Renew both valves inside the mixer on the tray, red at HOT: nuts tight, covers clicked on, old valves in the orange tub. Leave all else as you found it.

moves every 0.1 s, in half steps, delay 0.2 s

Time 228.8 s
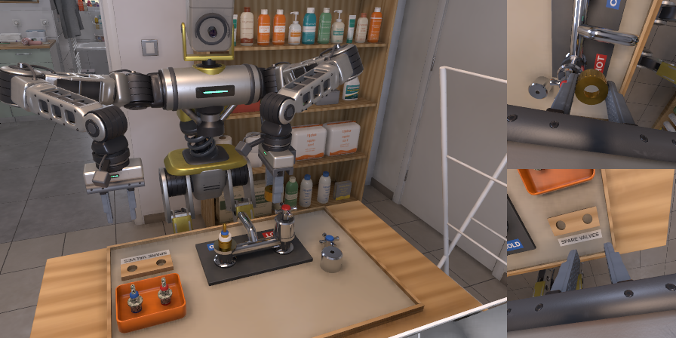C527 R431617415500600500406500465036e370555453 L512615438500600501470499595040e559545494

L421508442
L425510444498502500500
L440508457
L459506469
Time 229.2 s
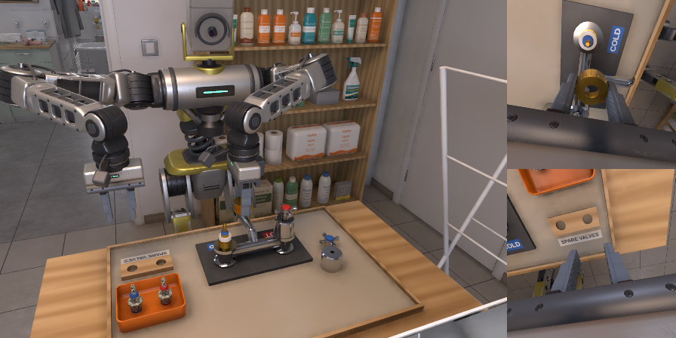C527 R431617415500600500406500465036e370555453 L495617426500600501471499596040e541550483

L481502483
hold
hold
hold
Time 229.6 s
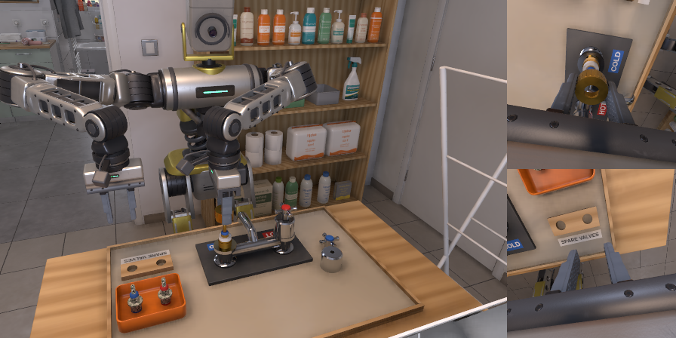C527 R431617415500600500406500465036e370555453 L487618420500600500471500596040e528554479

hold
L500516500
L500534500
L500546500
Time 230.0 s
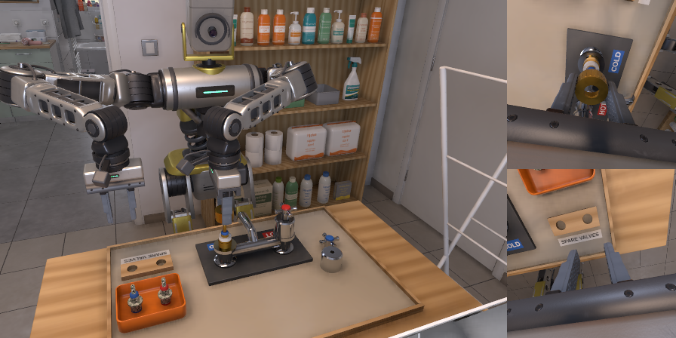C527 R431617415500600500406500465036e370555453 L487618420500600500471500596040e528554479

L500546500
L500540500
L500532500
L500526500
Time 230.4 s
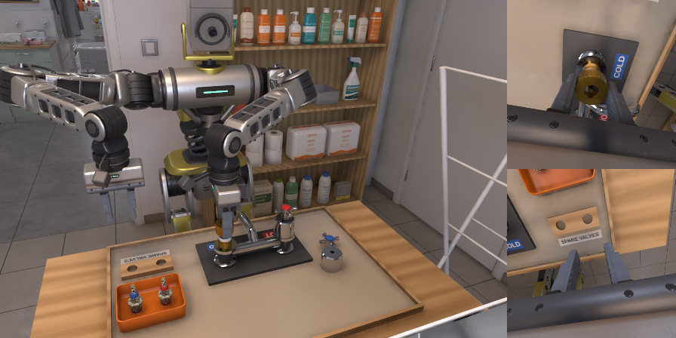C527 R431617415500600500406500465036e370555453 L487628420500600500471500596040e528559478

L500522500
L500514500
hold
hold
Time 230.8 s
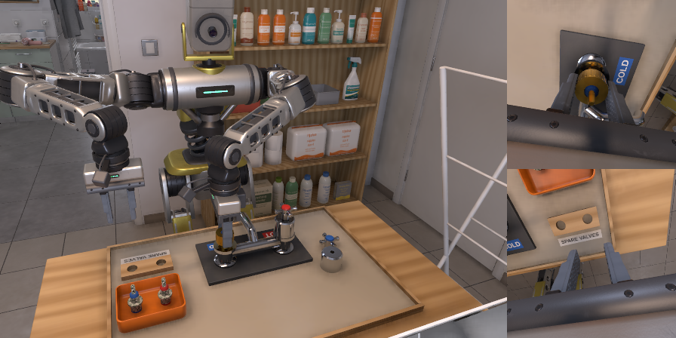C527 R431617415500600500406500465036e370555453 L487633420500600500471500596040e528562477

L500502500500528500500
L500502500500560500500
L500502500500584500500
L498502500500600500500
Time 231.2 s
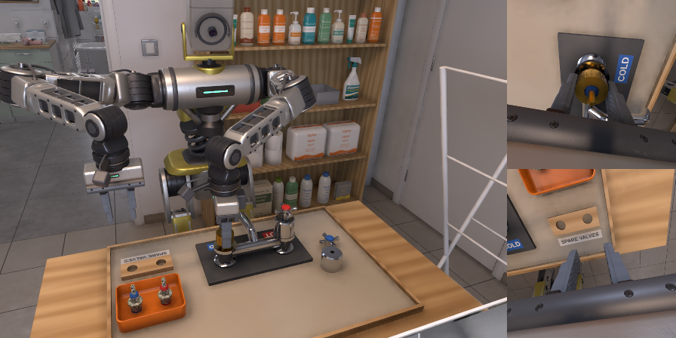C527 R431617415500600500406500465036e370555453 L487633420500600500485500599040e528562477

L498502500500606500500
L500502500500608500500
L500502500500608500500
L500502500500608500500
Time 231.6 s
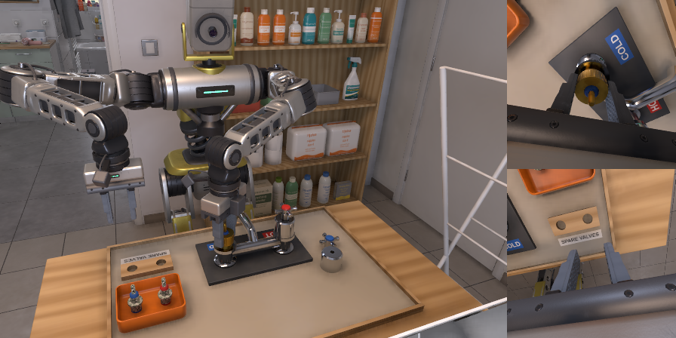C527 R432617415500600500406500465036e370555453 L487633420500600500556500583040e529564477

L500502500500608500500
L500502500500608500500
L500502500500610500500
L500500500500610500500
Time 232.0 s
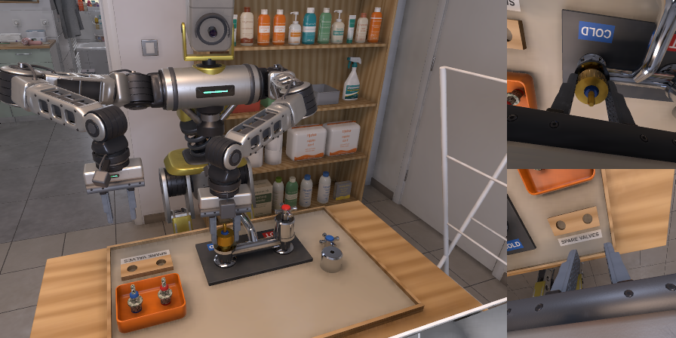C527 R431617415500600500406500465036e370555453 L487634420500600500599500515040e530566477

L500500500500608500500
L500500500500608500500
L500500500500608500500
L500500500500608500500
